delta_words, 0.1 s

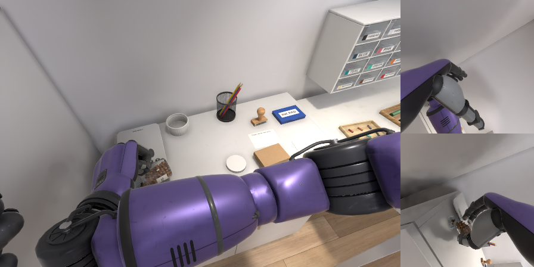R -195 542 338, 36 80 49, -51 -27 82, 59, tips 27 38 218, 42 121 219, 11 123 219, -18 75 98, -39 73 89. L -108 136 5, 50 -14 85, 86 0 -50, 168, tips 26 18 216, 37 -182 218, 7 -183 219, -22 -184 213, -49 -181 180. Camera 595, -5 73 68, 100 6 0

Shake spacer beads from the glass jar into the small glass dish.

R right 0 tipaway 0 close 15t501527494i498487497m499489496r500501500l501500500 L right 0i500500500m500500500
